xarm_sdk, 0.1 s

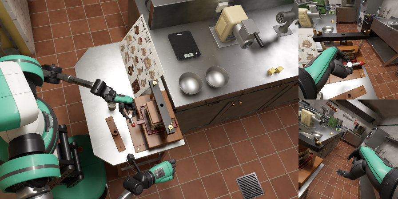R 520 -287 305, 41 20 -89, 91 0 42, 28, tips 15 17 124, 15 77 126, 7 43 74, -10 40 66, -21 39 60. L 436 2 231, 8 -64 -77, -99 -12 -1, 8, tips 15 -30 124, 16 -61 126, 7 -45 62, -10 -43 56, -22 -42 50. Base. Camera 287 -432 1424, 20 37 -90, 95 -30 9
right.set_servo_cartesian([519.7, -287.3, 304.7, 154.5, -10.4, 95.1])
right.set_gripper_position(247)
right.move_thumb(15.0, 17.2, 124.4)
right.move_index(14.6, 77.0, 125.8)
right.move_middle(6.5, 43.3, 74.4)
right.move_ring(-9.9, 40.3, 66.2)
right.move_little(-21.0, 39.3, 59.7)
left.set_servo_cartesian([435.6, 2.3, 230.9, -179.6, -40.0, -83.6])
left.set_gripper_position(72)
left.move_thumb(15.0, -30.0, 123.9)
left.move_index(16.3, -60.9, 125.5)
left.move_middle(6.8, -45.4, 62.4)
left.move_ring(-9.8, -43.0, 55.7)
left.move_little(-21.9, -41.8, 50.4)
base.move(0.0, 0.0, 0.0)

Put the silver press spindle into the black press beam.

right.set_servo_cartesian([519.4, -287.3, 304.9, 154.5, -10.5, 95.1])
right.set_gripper_position(249)
right.move_thumb(15.2, 17.9, 124.4)
right.move_index(14.6, 76.8, 125.9)
right.move_middle(6.5, 43.3, 73.7)
right.move_ring(-9.9, 40.1, 65.8)
right.move_little(-20.7, 39.3, 59.8)
left.set_servo_cartesian([465.5, 0.8, 275.5, -179.0, -39.8, -84.2])
left.set_gripper_position(0)
left.move_thumb(17.2, -45.6, 119.0)
left.move_index(18.6, -43.9, 119.5)
left.move_middle(6.8, -44.6, 63.2)
left.move_ring(-9.9, -43.2, 55.6)
left.move_little(-21.5, -41.9, 50.3)
